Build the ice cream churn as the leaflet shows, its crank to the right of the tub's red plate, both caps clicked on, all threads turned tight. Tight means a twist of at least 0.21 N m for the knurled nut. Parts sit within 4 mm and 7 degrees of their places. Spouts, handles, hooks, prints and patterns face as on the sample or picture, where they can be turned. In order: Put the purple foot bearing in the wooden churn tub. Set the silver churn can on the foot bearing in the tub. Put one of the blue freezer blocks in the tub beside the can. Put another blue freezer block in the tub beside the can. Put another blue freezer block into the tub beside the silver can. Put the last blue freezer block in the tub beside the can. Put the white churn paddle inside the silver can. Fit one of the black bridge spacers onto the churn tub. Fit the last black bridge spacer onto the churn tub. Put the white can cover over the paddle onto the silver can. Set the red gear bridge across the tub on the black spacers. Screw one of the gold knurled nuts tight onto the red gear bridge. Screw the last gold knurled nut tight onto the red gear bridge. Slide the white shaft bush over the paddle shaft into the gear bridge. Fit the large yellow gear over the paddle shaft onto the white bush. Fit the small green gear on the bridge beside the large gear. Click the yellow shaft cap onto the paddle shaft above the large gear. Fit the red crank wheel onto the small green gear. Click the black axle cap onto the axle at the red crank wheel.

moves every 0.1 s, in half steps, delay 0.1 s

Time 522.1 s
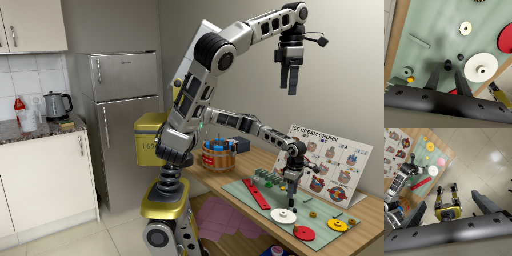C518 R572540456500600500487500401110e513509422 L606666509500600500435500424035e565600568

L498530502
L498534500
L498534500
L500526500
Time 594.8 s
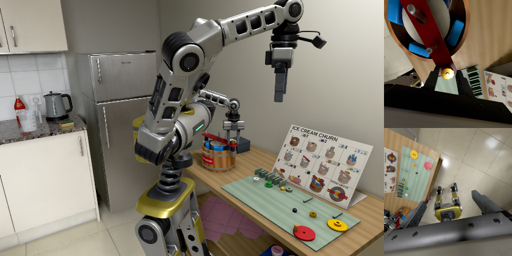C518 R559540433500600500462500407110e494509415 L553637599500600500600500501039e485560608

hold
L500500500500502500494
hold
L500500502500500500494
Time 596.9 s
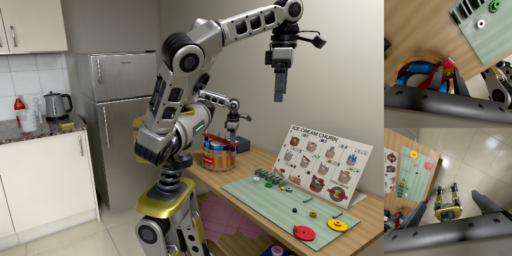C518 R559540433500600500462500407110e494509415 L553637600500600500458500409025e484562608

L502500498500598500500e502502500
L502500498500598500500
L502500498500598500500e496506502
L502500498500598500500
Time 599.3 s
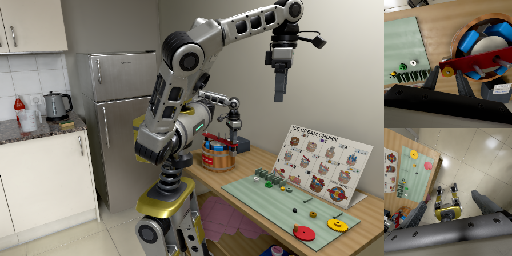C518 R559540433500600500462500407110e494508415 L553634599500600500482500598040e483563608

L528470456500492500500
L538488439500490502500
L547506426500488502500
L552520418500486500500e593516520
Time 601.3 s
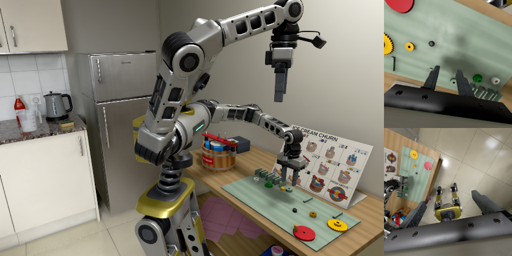C518 R559540433500600500462500407110e494509415 L606656515499600500436499577040e572591578

L552534418500486500500
L549534422500486500500
L542534436498488498500
L533534451498492498500
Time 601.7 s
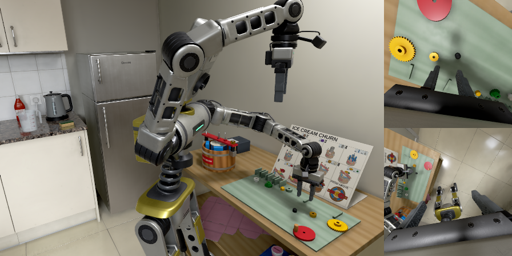C518 R559540433500600500462500407110e494509415 L617663497499600501428499570040e580596557

L519528472
L509518487500498498500
L504510496
hold
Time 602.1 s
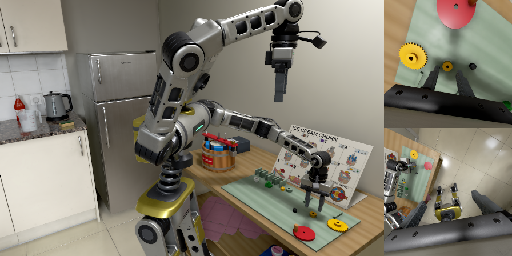C518 R559540433500600500462500407110e494509415 L622669489500600500425500567040e581599547

hold
hold
L500504500
L500508500
L500518502
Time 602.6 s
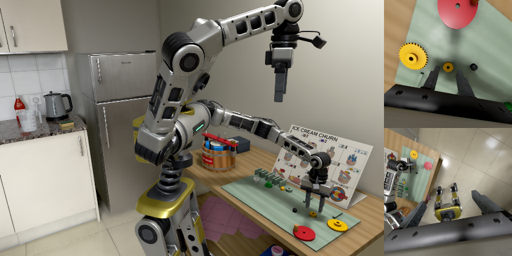C518 R559540433500600500462500407110e494509415 L622670489500600500425500566040e581600547

L502524502
L502528500
L500526500
L500520500
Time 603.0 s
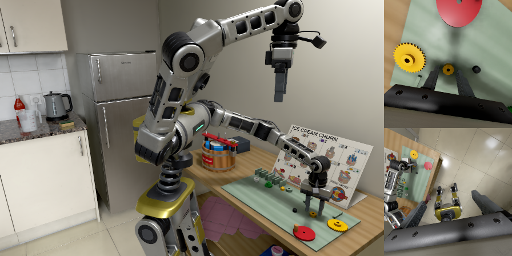C518 R559540433500600500462500407110e494509415 L622675489500600500425500567040e580602545

L502512500
hold
hold
L500500500500500500494
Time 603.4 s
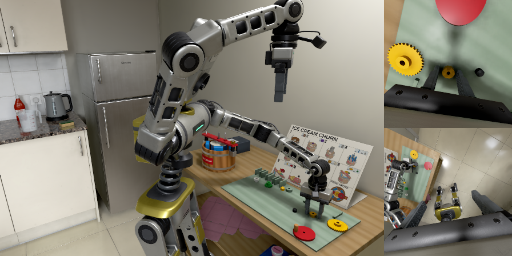C518 R559540433500600500462500407110e494509415 L622678490500600500425500566040e580603544

hold
L500500500500500500494
hold
L500500500500500500494
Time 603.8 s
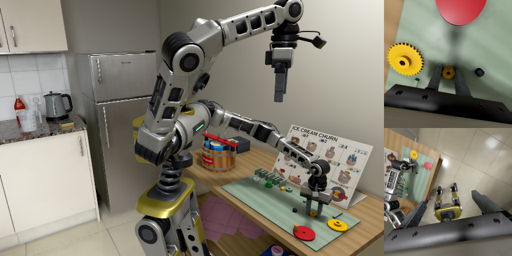C518 R559540433500600500462500407110e494509415 L622678490500600500425500566030e580603544

hold
L500500500500500500494
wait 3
L500490500
L498476504
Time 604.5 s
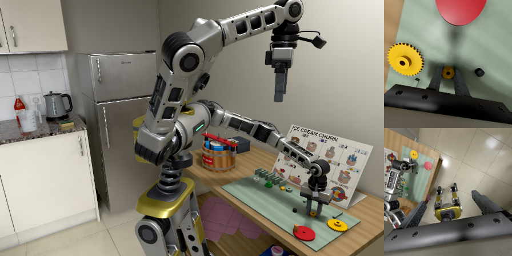C518 R559540433500600500462500407110e494509415 L622678489500600500425500566027e580603544

L497460516500496500500
L495450532500492500500
L491452555500486502500
L485458575498478502500
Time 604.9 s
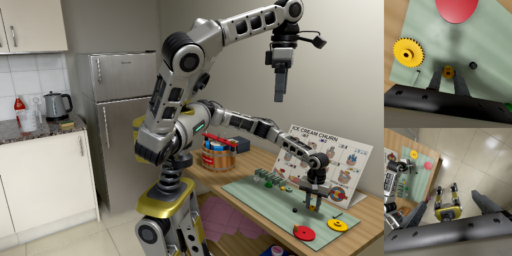C518 R559540433500600500462500407110e494509415 L621670493501600500423500564027e580599551

L482466591500474500500
L481472599500474500500
L481474601500474502500
L481474601500472502500
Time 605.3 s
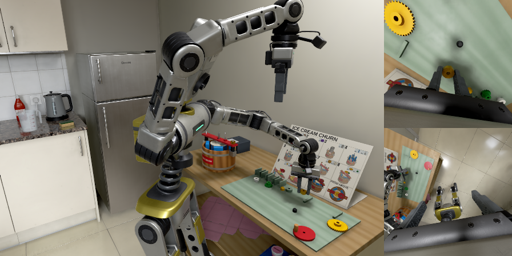C518 R559540433500600500462500407110e494509415 L617661515501600499412501547027e573593575

L481474601502472500500
L481476601502472500500
L481476601500472502500
L483474601500472502500
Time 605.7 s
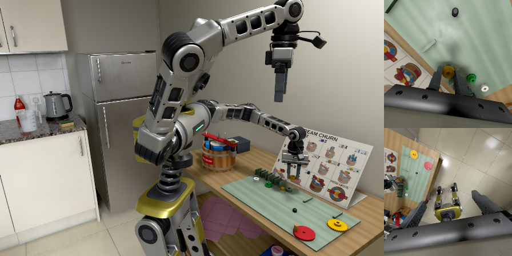C518 R559540433500600500462500407110e494509415 L614656535501600500404500529027e566589588

L483474601500472500500
L481474599500474500500
L484476591500476500500
L487480577500480500500
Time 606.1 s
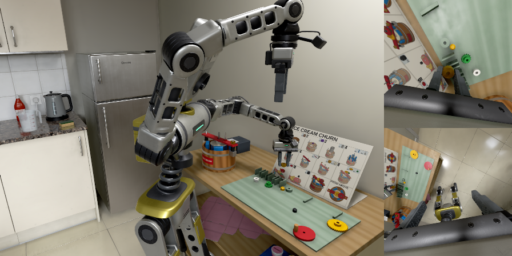C518 R559540433500600500462500407110e494509415 L609650560500600500400500506027e550581602

L489486553502486500500
L493492532502490500500
L497498514
L499500506
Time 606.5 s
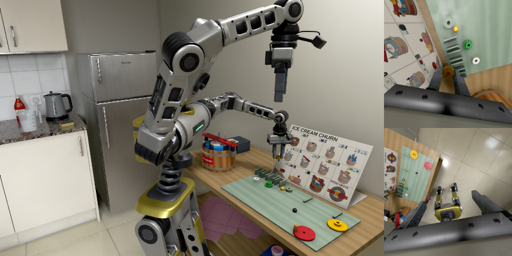C518 R559540433500600500462500407110e494509415 L607647570500600500400500496027e546578605

hold
hold
B500500501
B500500511
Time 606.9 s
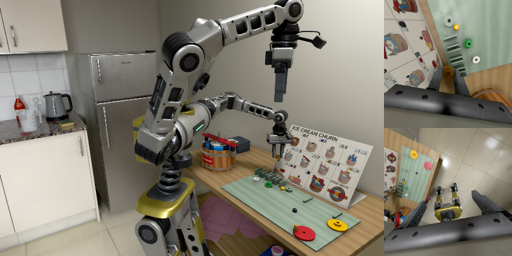C518 R559540433500600500462500407110e494509415 L607647571500600500400500496027e545578605

B500500528
B500500544
R502500504 L500500504 B500500553
B500500552
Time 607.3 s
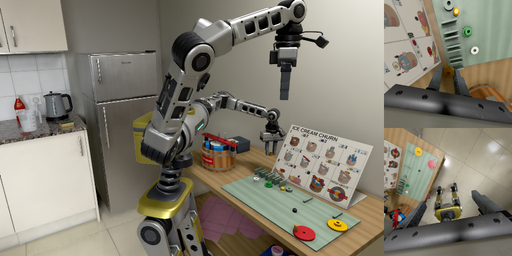C518 R565540441500600500472500404110e500509416 L599647583500600500401500486027e536578610

B500500542
R498500498 B500500525
L500498496
hold
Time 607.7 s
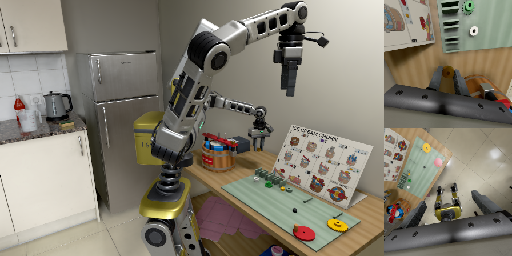C518 R570540451500600500482500402110e509509420 L588647596500600500403500475027e520578617

hold
L502500500
R500500500
L500500500
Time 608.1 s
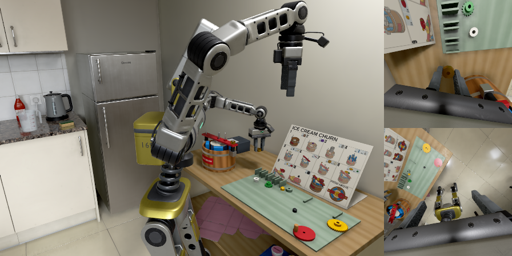C518 R570540451500600500482500402110e509509420 L589647595500600500403500476027e521578616

hold
hold
L491494505500498500500
L481488514500494500500
L461478527500488500500
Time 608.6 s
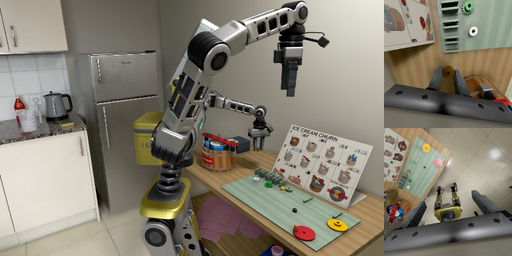C518 R570540450500600500482500402110e509509419 L587646596500600500403500474027e520578617

L444468539500482500500
L431460548500478500500
L425456553500476500500
L421454555498476502500
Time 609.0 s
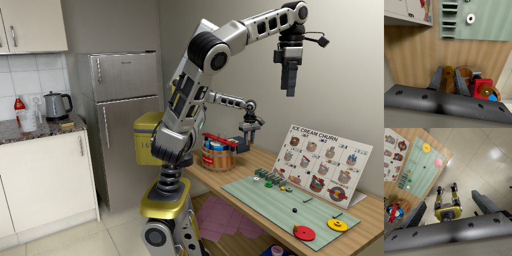C518 R570540450500600500482500402110e509509419 L574639605501600501408501461027e507571619

L421454555498476502500e410470492
L421454557500476500500
L419456557500474502500
L419460557500474502500
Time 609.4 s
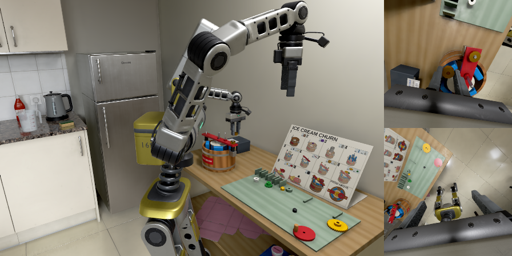C518 R570540450500600500482500402110e509509419 L554628620500600500419500442027e483561616

L418468559500474500500
L416484561500474500500
L414496560500474502500e442494473
L414506560500474502500e450502475
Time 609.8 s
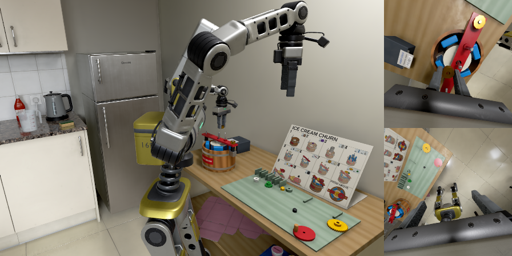C518 R570540450500600500482500402110e509509419 L538623631500600500430500428027e471558611

L418516559500474500500
L431522550502478500500
L448524537502484500500
L470522521500490502500
